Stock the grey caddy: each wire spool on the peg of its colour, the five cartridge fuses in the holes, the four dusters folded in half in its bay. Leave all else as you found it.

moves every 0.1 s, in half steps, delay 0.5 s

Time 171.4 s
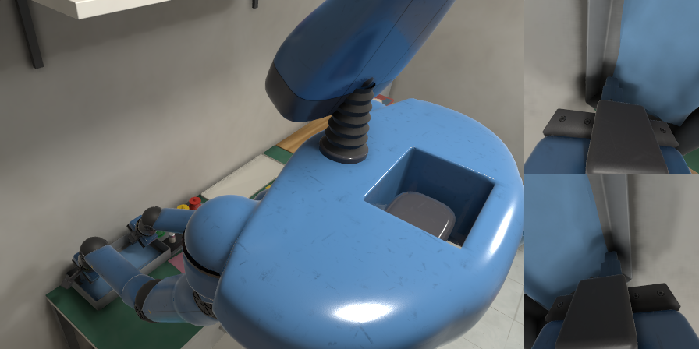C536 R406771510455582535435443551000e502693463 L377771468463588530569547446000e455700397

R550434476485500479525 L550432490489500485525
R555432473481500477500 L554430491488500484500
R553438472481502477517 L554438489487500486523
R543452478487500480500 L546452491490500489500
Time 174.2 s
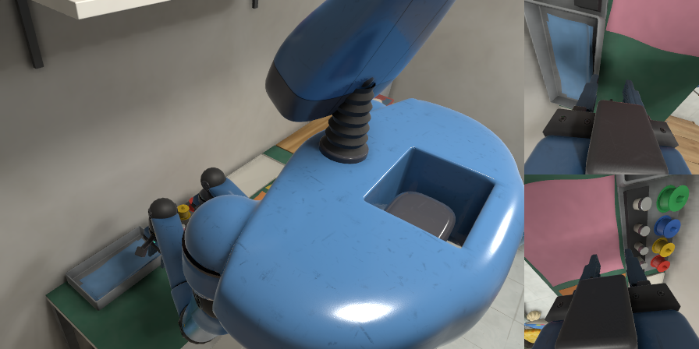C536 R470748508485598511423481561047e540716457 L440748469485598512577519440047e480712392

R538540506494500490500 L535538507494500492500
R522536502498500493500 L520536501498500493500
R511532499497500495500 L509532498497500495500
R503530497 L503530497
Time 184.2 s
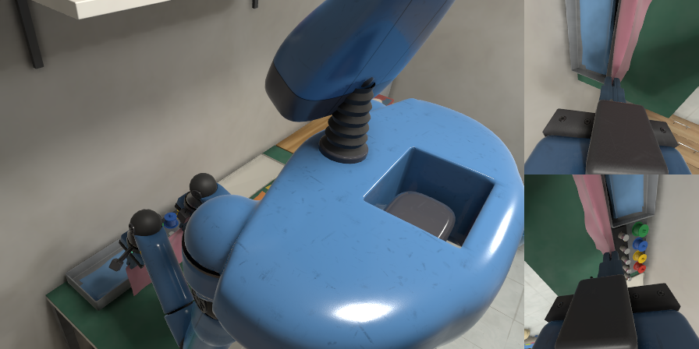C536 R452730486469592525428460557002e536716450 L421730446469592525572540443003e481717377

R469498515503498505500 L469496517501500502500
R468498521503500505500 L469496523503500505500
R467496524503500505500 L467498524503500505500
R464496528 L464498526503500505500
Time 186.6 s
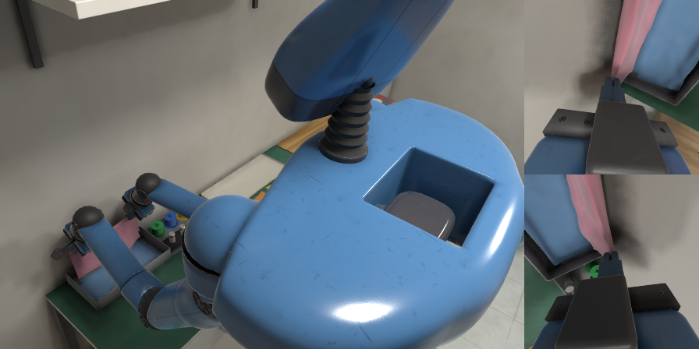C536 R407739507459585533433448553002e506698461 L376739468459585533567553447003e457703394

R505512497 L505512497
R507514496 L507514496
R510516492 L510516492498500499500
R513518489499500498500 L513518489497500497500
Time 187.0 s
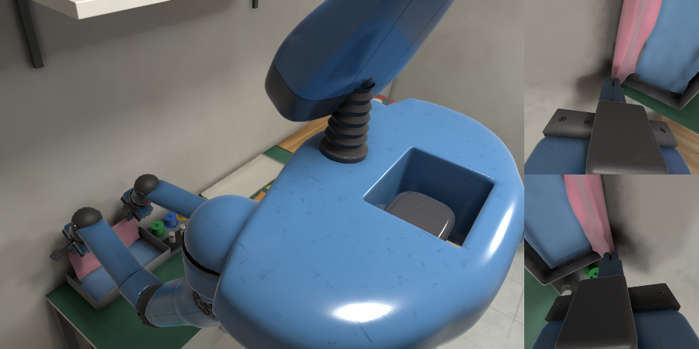C536 R406742508459585533433448553002e505697462 L375741469459585533567553447003e456702395

R516520488497500495500 L516520488497500495500
R516520488495500495500 L516520488497500495500
R516518488495500495500 L516518488497500495500
R513516489 L513516489497500495500
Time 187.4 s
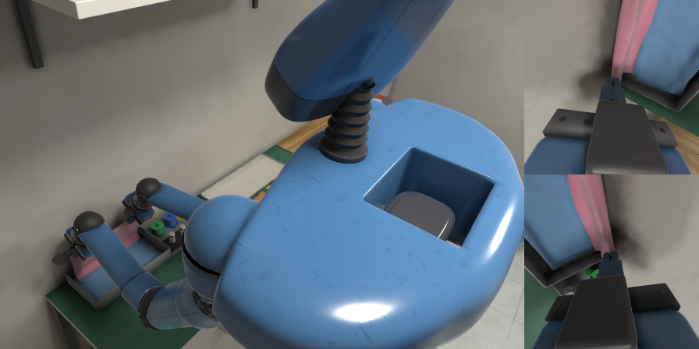C536 R407745507459585533433448553002e506698462 L376745468459585533567553447003e457703394

R511512490499500498500 L511512490497500497500
R507504496499500498500
R502500499
hold
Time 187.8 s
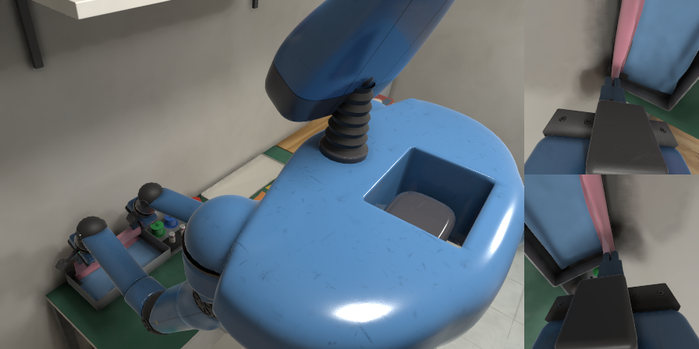C536 R410749505462587530432451554002e508700460 L379749466462587531568549446003e459704393

hold
hold
R505504495499500498500 L505504495499500498500
R511510490497500497500 L513512491497500495500
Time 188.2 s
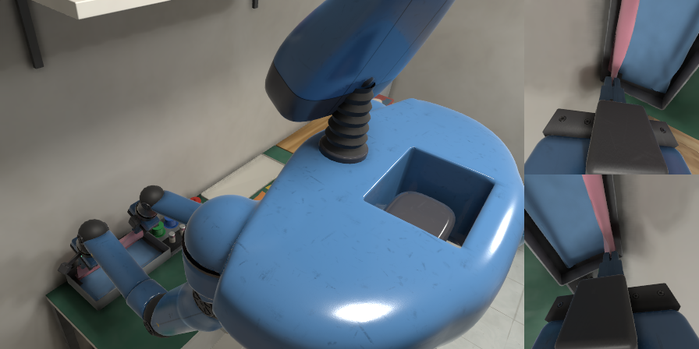C536 R412751503464588529431453555002e509701460 L381751464463588529569547445003e460705392

R516516488495500495500 L516516488495500495500
R518520486496500493500 L518520486493500494500
R521522485494500492500 L521522485494500492500
R521522483492500492500 L521522483494500492500
R521520485494500492500 L519520484494500492495
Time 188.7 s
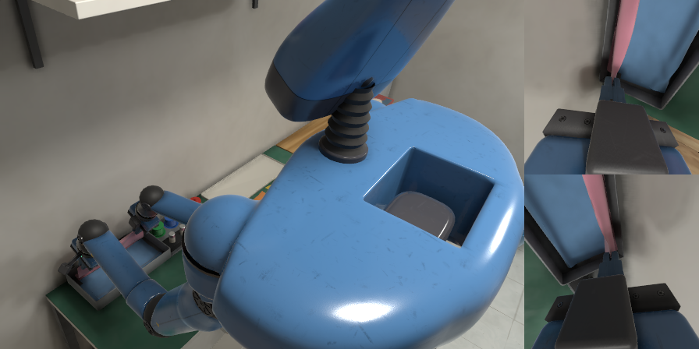C536 R413752503465589529430455555002e509701460 L382752464464589529570546445003e460705392

R518520486494500492500 L518520486494500492500
R516520488494500492500 L518520488494500490500
R516518488494500492500 L516518488492500490500
R516516488492500492500 L514516487492500492500
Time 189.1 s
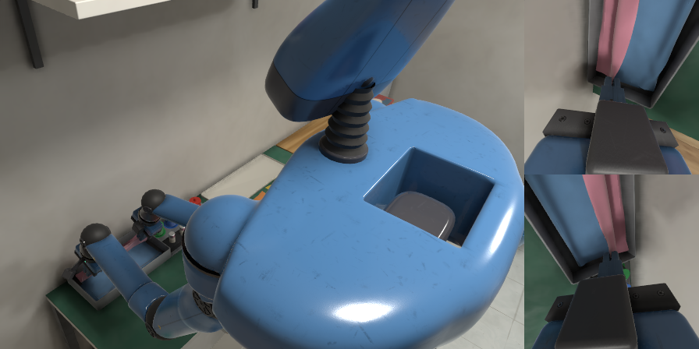C536 R417757499469592525428461557002e511702459 L386757461469592525572540443003e461706391

R515518489492500490500 L515516489494500492500
R513516491494500490500 L515516489494500492500
R513514489494500492500 L513516489494500492500
R513514489494500492500 L513514491494500492500
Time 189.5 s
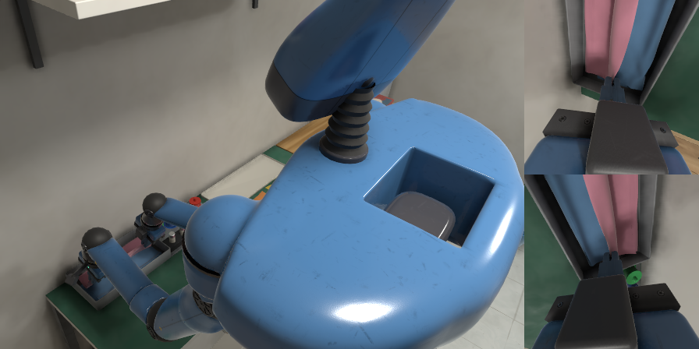C536 R421762496476595520426469559002e511702459 L390762457476595519575531441002e462707390

R513512491494500492500 L511510490494500492500
R510510492494500492500 L511510490494500492500
R510508492494500492500 L511510490494500492500
R508506494495500495500 L508506494495500495500
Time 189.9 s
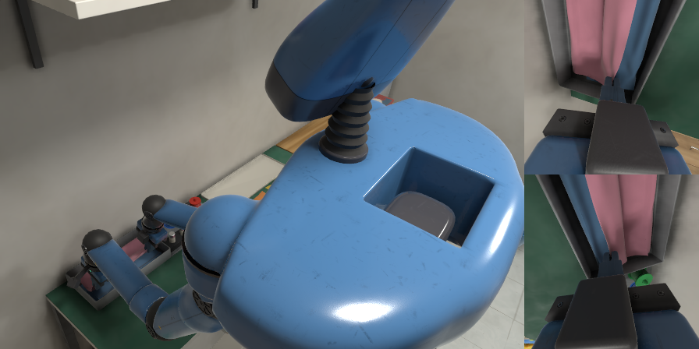C536 R424765494482597515424476560002e510702459 L393765455481597515576524440002e462707390

R507504496497500497500 L505504495497500495500
hold
hold
hold
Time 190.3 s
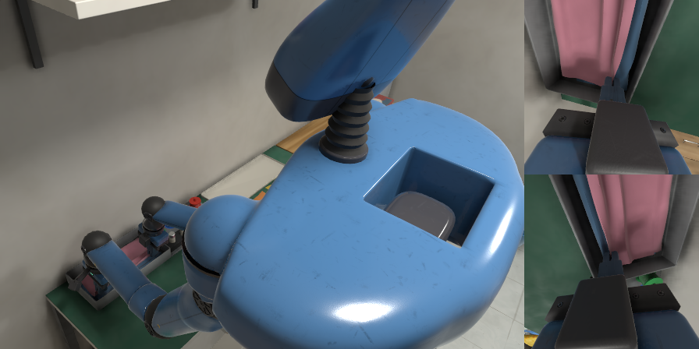C536 R426768492487599511423483561002e509701460 L396768453487599510577517439002e461706391

hold
R500500500500500500513 L500498500500500500513
hold
hold
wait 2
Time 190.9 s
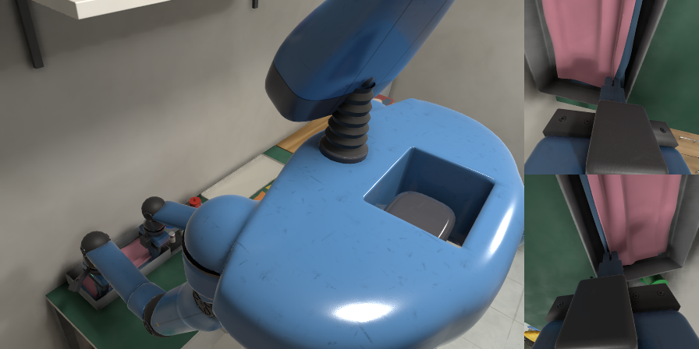C536 R428769491489599509422486562002e509700460 L396769452490599509578514438002e460705392

hold
hold
hold
R501484498 L502486499
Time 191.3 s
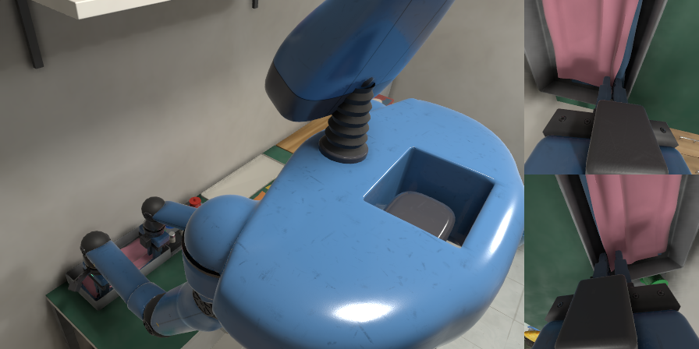C536 R428769491489599508422486562015e509700460 L396768452490599509578514438015e460705392

R502470499 L502470499
R503460497 L502460499
R507456496500500500506 L507456496499500502506
R519452492502500501500 L519454492501500502500
R533452492503500503515 L533452492503500503515
R546458491505500505500 L546456491505500505500
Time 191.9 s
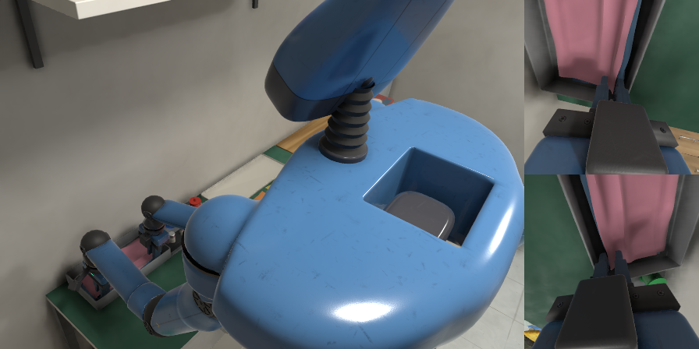C536 R428766491489599509422486561015e509700460 L397766452490599509578514438015e460706391

R555468494505500505504 L555468494503500505519
R559482503 L559484503501500502500
R561496512500500500504 L561496512500500500504
R566502524 L567502522
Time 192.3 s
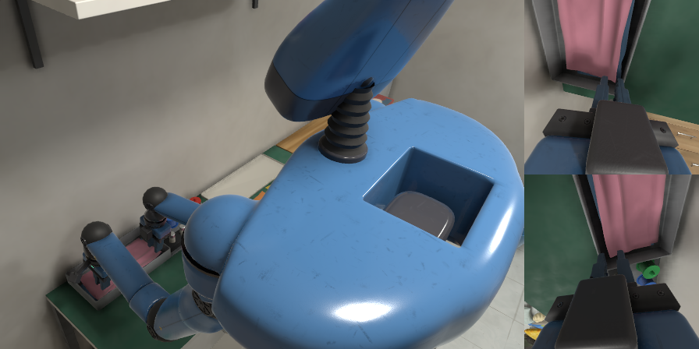C536 R430756490488599510422485561028e512703459 L399757451488599510577515439015e462707390

R572502531499500498504 L572502533498500499504
R579502539 L579502539
R583502547499500498503 L583500545501500498503
R586502549 L584500549
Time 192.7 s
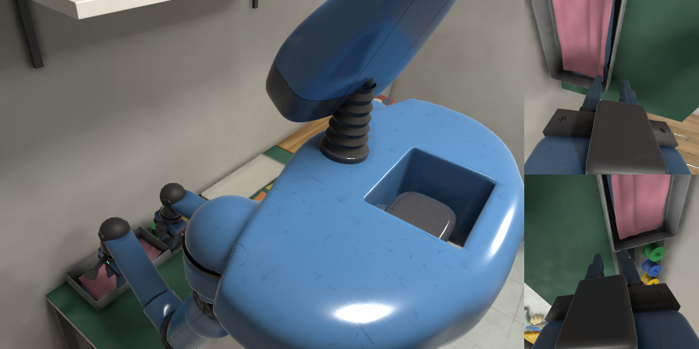C536 R443750490485598512423481561038e523710456 L412750451485598512577519439039e470712386

R584502551 L584502551499500498500
R580502550499500498500 L580502550
R574502548499500498504 L574502550499500498504
R566502546 L568502547
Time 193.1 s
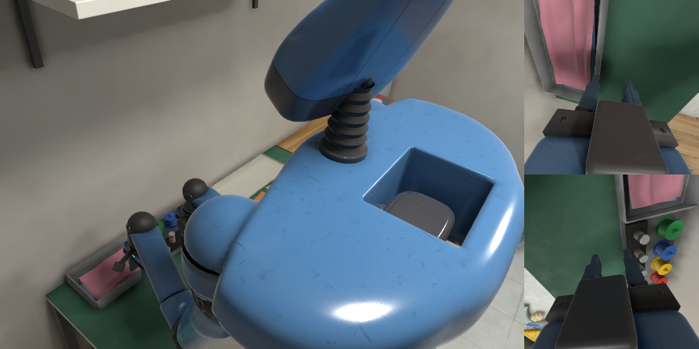C536 R461751499486598511423482561045e537716455 L430751459485598511577518439045e479714387

R559502542501500498500 L560500540
R547500535 L547500533501500498500
R535502526499500498500 L535502526
R519502513 L517500515
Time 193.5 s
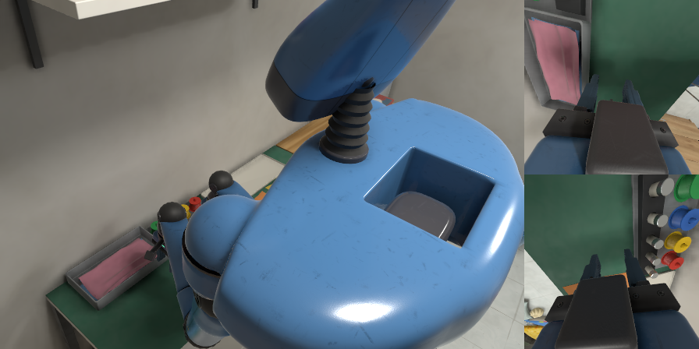C536 R477751508487599510423483561049e544718455 L446751469486599510577517439050e482713390

hold
hold
hold
hold
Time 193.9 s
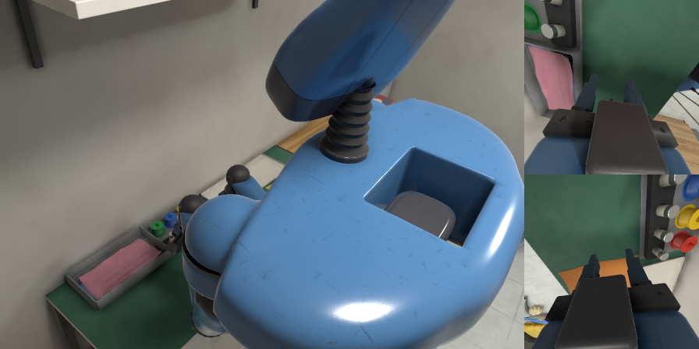C536 R489752517487599510422484561049e549718456 L459752478487599510577516439049e486711396

hold
B500497500
B500491500
B500482500
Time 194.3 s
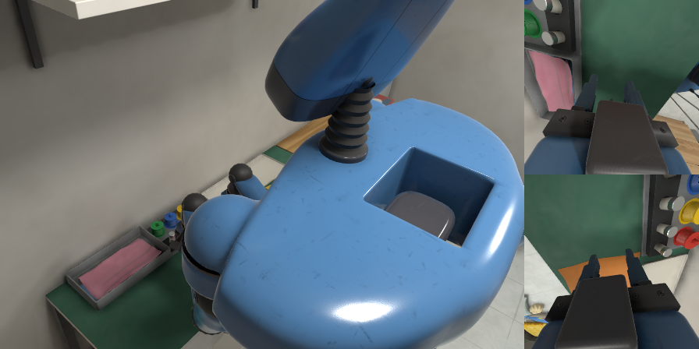C536 R491752518488599509422485561049e549718456 L460752479488599510577516439049e486710397

B500473500
B500464500
B500458499
L503500503 B500453499
B500449500
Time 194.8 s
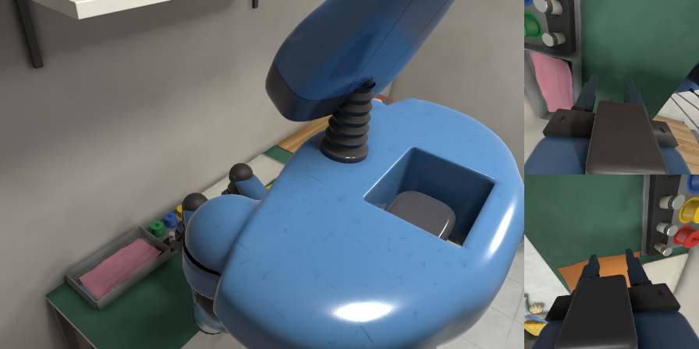C536 R491752519488599510422485561049e550718458 L460752480488599510577516439049e487711399

B500446500
B500445500
B500446500
B500449500
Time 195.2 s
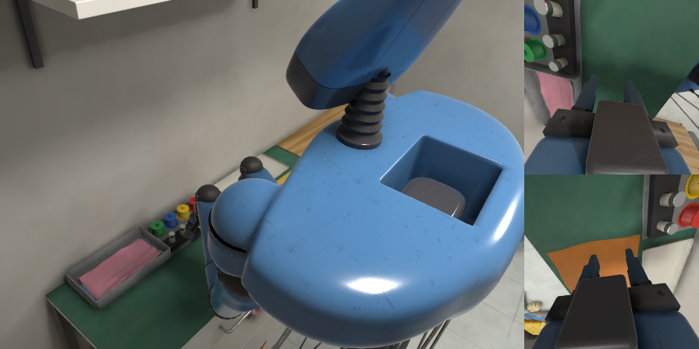C536 R501752531488599510422485561049e560718469 L470752492488599510577516439049e496711410

B500453500
B500459500
B500466500
B500474499
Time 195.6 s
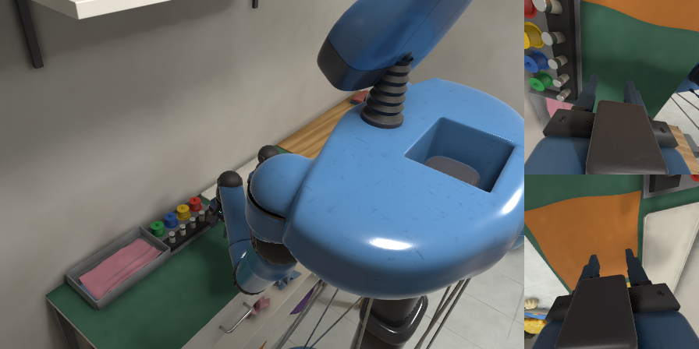C536 R516752550488599509422485561049e574718488 L485752510488599510577516439049e511711429

B500483499
B500492500
hold
hold
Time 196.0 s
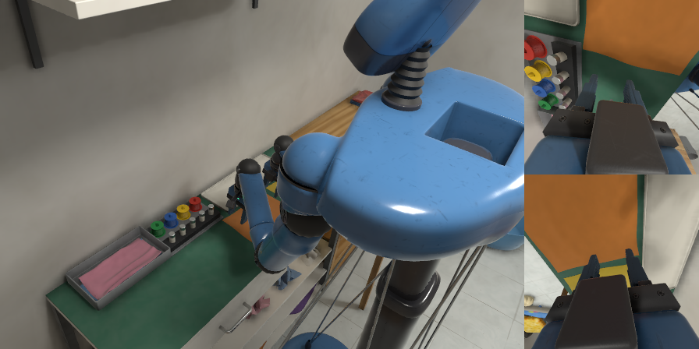C536 R529752567488599509422485561049e587718504 L498752527487599510577516439049e524711445

hold
hold
R501500502
hold
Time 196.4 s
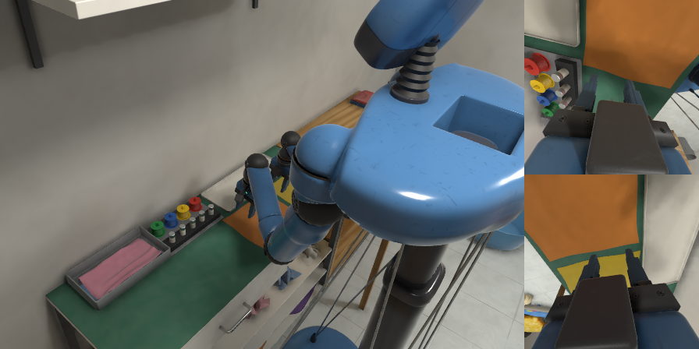C536 R534752573488599509422485561049e592718511 L503752534487599510577516438049e529711452

hold
hold
R509520488495500495500 L507520489495500495500
R520542480492500490500 L515542483490500489500
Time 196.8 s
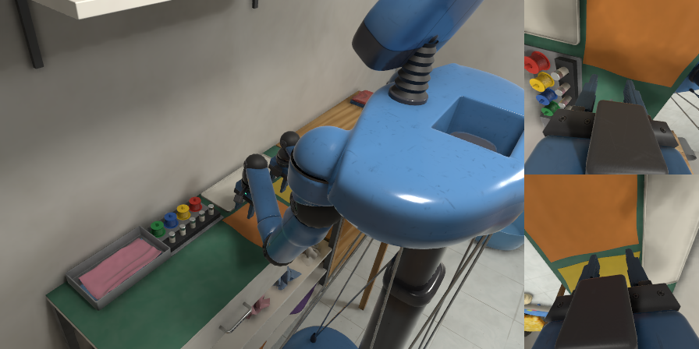C536 R534752572488599510422485561049e592718511 L503752533488599510577516439049e529711452

R522552479491500487500 L517552482491500487500
R517552482491500487500 L517550484491500487500
R512544487494500492500 L511544488494500490500
R508536494497500495500 L505536495497500495500
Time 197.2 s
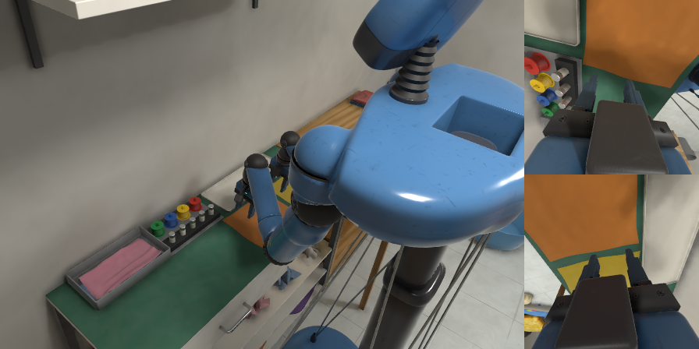C536 R534752573488599509422485561049e592718511 L503752533488599510577516439049e529711452

R505532497497500497500 L505532497497500497500
R503528497499500498500 L505528497
R502522499499500498500 L502524499501500498500
R502520499 L501520496
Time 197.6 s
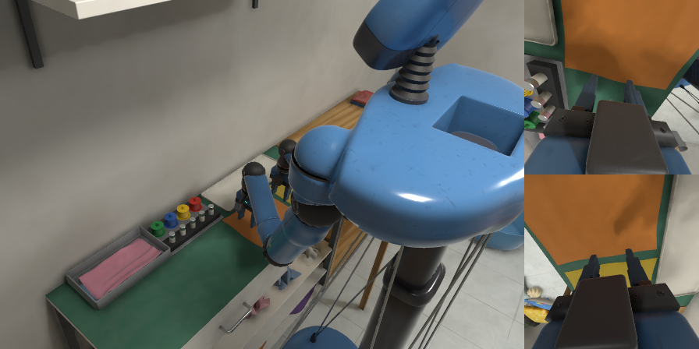C536 R538762568497600503422496562049e593719509 L506762530496600503578504438049e529711451

R500514500 L501514498
R501512498 L500512500
R501508498 L500508500
R500506500 L500506500
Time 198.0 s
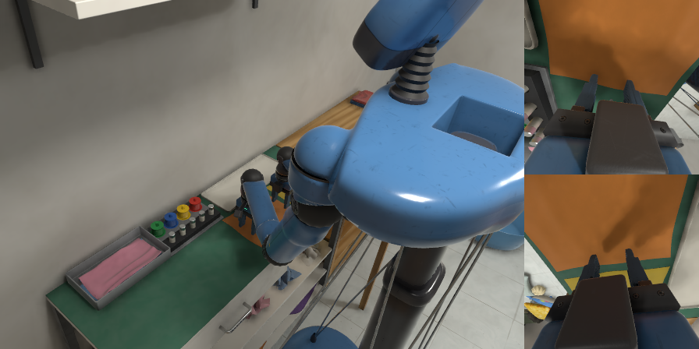C536 R539770567499600501422499562049e594719509 L507770529499600500578501438049e529711451

R500504500 L500504500
R500506500 L500504500498500499500
hold
hold
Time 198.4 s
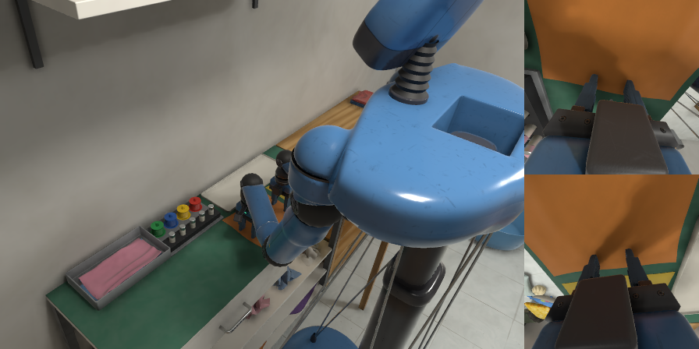C536 R539774567500600500421500562049e594719509 L508774528500600500578500438049e528711451

R500506500500500500490 L500506500500500500490
R500506500500500500490 L500506500500500500490
R500506500500500500490 L500504500500500500490
hold
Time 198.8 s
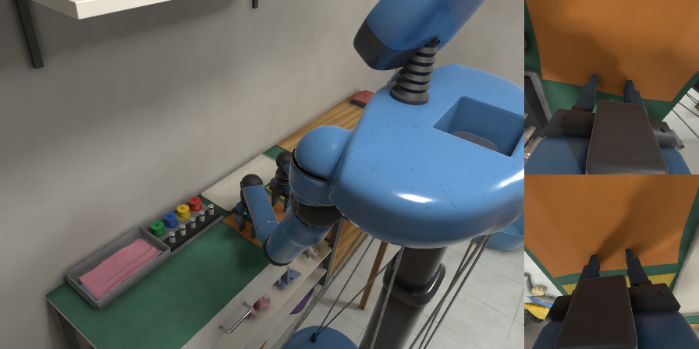C536 R539774567500600500422500562049e594719509 L508774528500600500578500438049e528710452

R500506500498500499490 L500506500500500500490
R500506500500500500490 L500506500500500500490
R500506500500500500490 L500504500501500498490
R500506500500500500490 L500504500501500498490
L500506500500500500490
R500506500500500500490 L500506500500500500490
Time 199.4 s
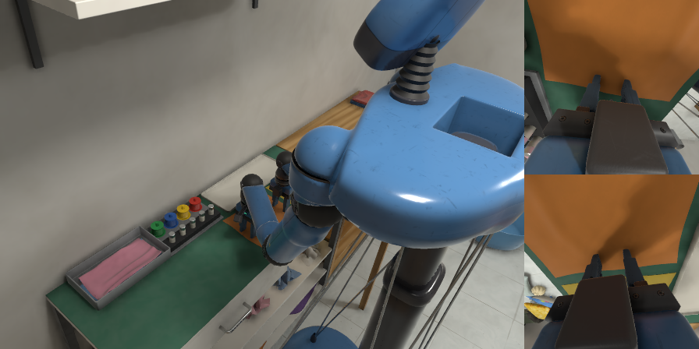C536 R539774567500600500422500562040e594719509 L508774529500600500578500438040e528710452

R500506500498500499490 L500504500498500499490
R499506502498500499490 L500506500498500499490
R499506502500500500490 L500506500500500500490
R502506501500500500494 L501504498500500500490
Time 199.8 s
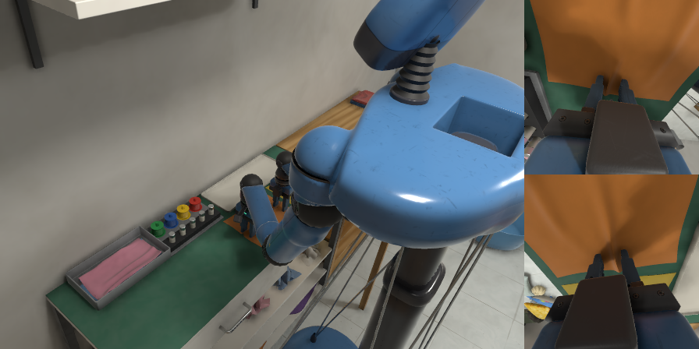C536 R539774567500600500422500562031e594719509 L508774529500600500578500438030e528711452

R502506501500500500494 L501504498500500500494
L501506498500500500494
L501506498500500500494
hold
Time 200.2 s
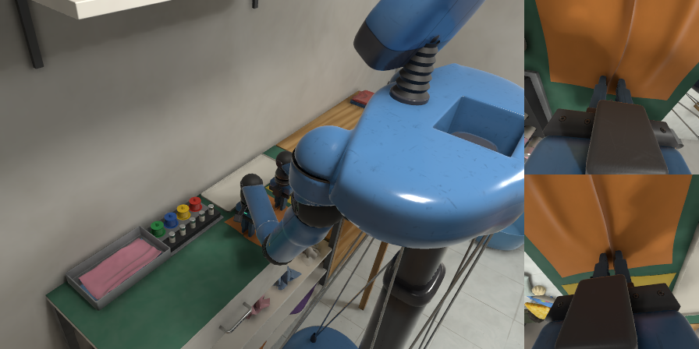C536 R539774567500600500422500562013e594719509 L508774529500600500578500438021e528710452

hold
hold
hold
hold
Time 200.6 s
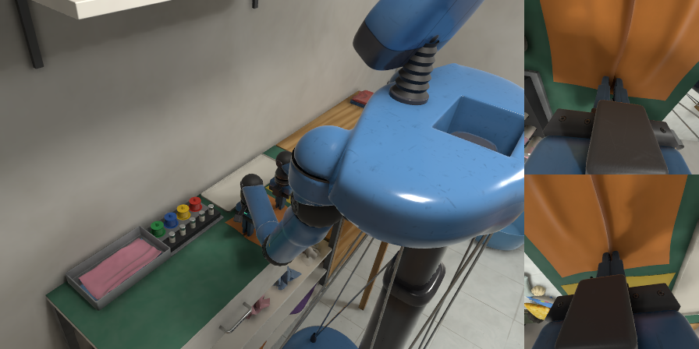C536 R539774567500600500422500562005e594719509 L508774529500600501578501438011e528711452

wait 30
R502496499 L501496496
R502486499 L501486496
R500474500500500500495 L500474500
R500466500 L500466500
R500462500 L501462498
R500462500 L501464498
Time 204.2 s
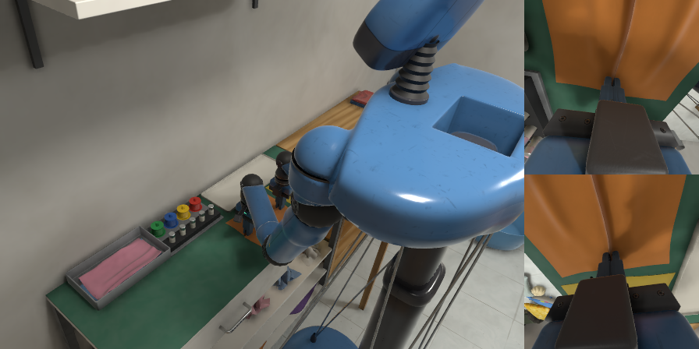C536 R539774567500600500422500562005e594719509 L507774529500600501578501438003e528711452

R500464500501500502500 L500464500
R498464501 L498462501501500502500
R496462501505500505500 L494460500504500507500
R492458500506500508500 L492460500506500510500
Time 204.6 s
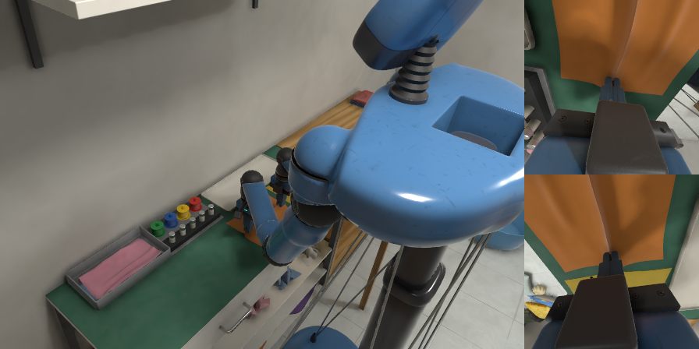C536 R539769567500600500422500562002e594719509 L508769529500600501578500438003e529711451

R490458499508500510500 L492460500508500510500
R489460501510500511500 L490460499510500511500
R488462499510500511500 L487460501510500511500
R486462498508500510500 L486462498508500510500
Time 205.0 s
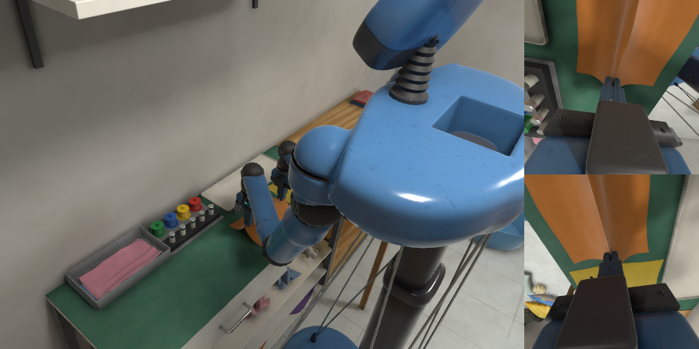C536 R539761567499600501422498562002e593719509 L507761529499600501578501438003e529711451

R479462492508500510500 L479462492508500510500
R472460487507500512500 L472460487508500510500
R462460478509500513500 L463460476507500512500
R452460471510500511500 L453462467509500513500
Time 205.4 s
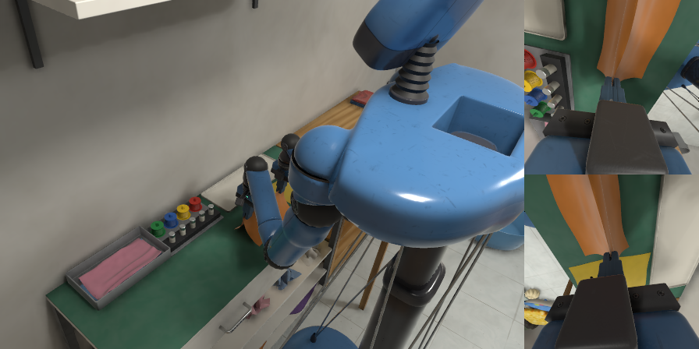C536 R537751567491599508422488561002e594719508 L505751529490599508578513438003e530712448

R444462463510500511500 L446462461510500511500
R440464460508500510500 L443466458508500510500
R442472462506500510500 L443474458506500510500
R444480463506500510500 L446480461504498507500
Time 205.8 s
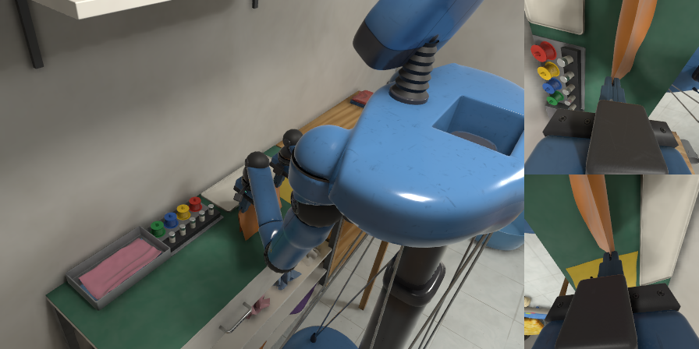C536 R532743566483598513423479561002e594719507 L501743527484598514577521439003e530713447

R444486463504498507500 L446484463505498505500
R441490464503498505500 L444490463503500505500
R438492461503500505500 L440494460503500505500
R436492460503500505500 L436494460503500505500
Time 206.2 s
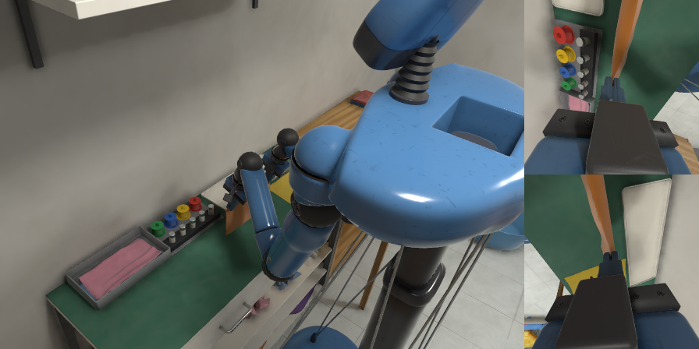C536 R521735558476595520426469559002e591719506 L489735519476595520574532441003e528715440

R438494461503500503500 L436494460503500505500
R440494462503500503500 L440494462
R443494464 L443496464501500504500
R450496468501500504500 L448496470
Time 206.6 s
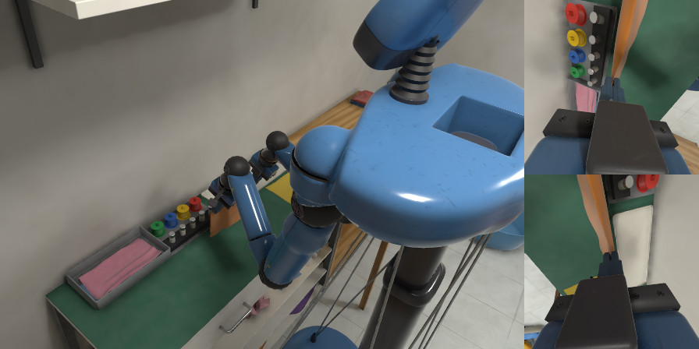C536 R506731549470593523427462557002e584718505 L475731510471593524573537443003e526717434

R463498476 L460496477501500502500
R473498485 L474496483
R486498492 L486498490
hold
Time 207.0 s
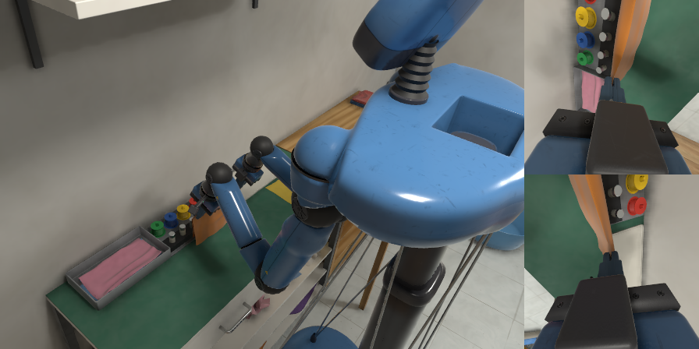C536 R494730541469591526428460557002e578716505 L463730502469592525572540443003e523717432

hold
hold
hold
B500504500
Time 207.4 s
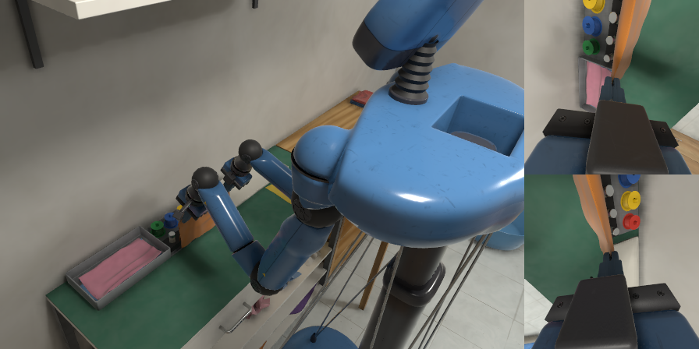C536 R484730536467591526429458556002e572714504 L453729496467591526571542444003e520717431

B500513500
B500524500
B500533500
B500541500
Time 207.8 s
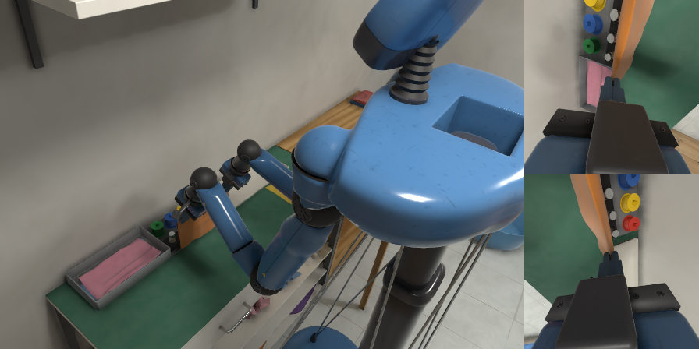C536 R484729536467591526429458556002e572714504 L453729496467591526571542444003e520717431

B500548500
B500553500
B500555500
B500556500
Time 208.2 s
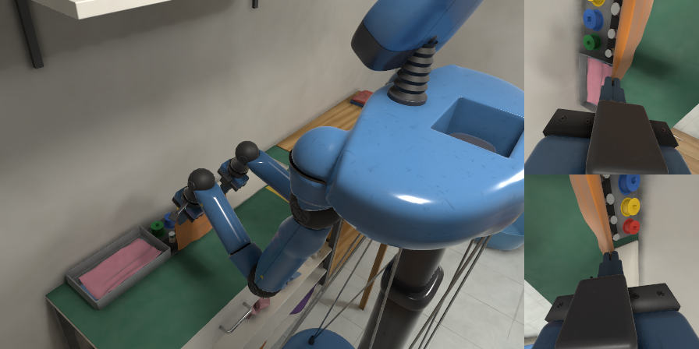C536 R482730532467591525429458557002e569714500 L451729493467591526571542443003e517717427

B500556500
B500553500
B500548500
B500543500
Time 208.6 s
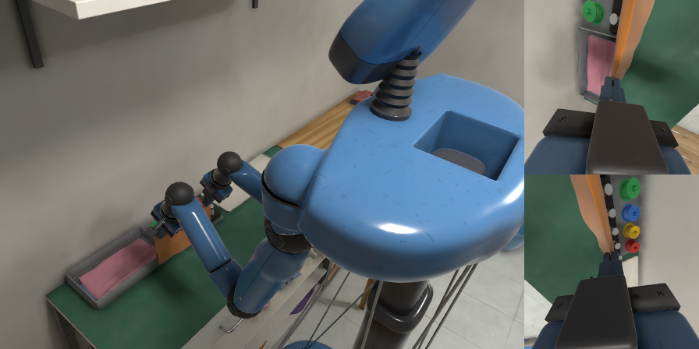C536 R468729515467591526429458556002e556714483 L437729476467591526571542444003e504717410

B500535500
B500526500
B500516500
B500507500
